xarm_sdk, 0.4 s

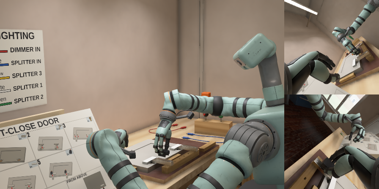R 448 117 94, 0 -1 -100, -3 100 -1, 19, tips 13 24 104, 17 56 105, 3 56 105. L 479 308 146, 29 -57 -77, -34 69 -64, 22, tips 13 -22 104, 18 -56 105, 4 -57 106. Base. Camera -233 1136 490, 60 -79 -15, -80 -60 -2
right.set_servo_cartesian([448.0, 116.6, 93.8, -179.5, 0.0, -178.5])
right.set_gripper_position(200)
right.move_thumb(12.6, 24.2, 104.3)
right.move_index(16.8, 55.6, 105.1)
right.move_middle(2.7, 55.9, 104.8)
left.set_servo_cartesian([479.5, 307.9, 146.0, -140.2, 0.2, -153.4])
left.set_gripper_position(227)
left.move_thumb(12.9, -22.3, 104.5)
left.move_index(17.7, -56.2, 104.9)
left.move_middle(3.5, -56.5, 105.6)
base.move(0.0, 0.0, 0.0)

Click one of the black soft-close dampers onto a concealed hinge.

right.set_servo_cartesian([447.2, 118.5, 86.2, -179.8, 0.0, -178.5])
right.set_gripper_position(43)
right.move_thumb(14.8, 52.1, 92.3)
right.move_index(16.7, 36.5, 98.1)
right.move_middle(3.6, 46.9, 101.3)
left.set_servo_cartesian([479.6, 307.4, 146.1, -140.2, 0.2, -153.4])
left.move_thumb(13.0, -22.0, 104.5)
left.move_index(17.8, -56.4, 104.9)
left.move_middle(3.5, -56.6, 105.9)
base.move(0.1, -0.2, 0.0)
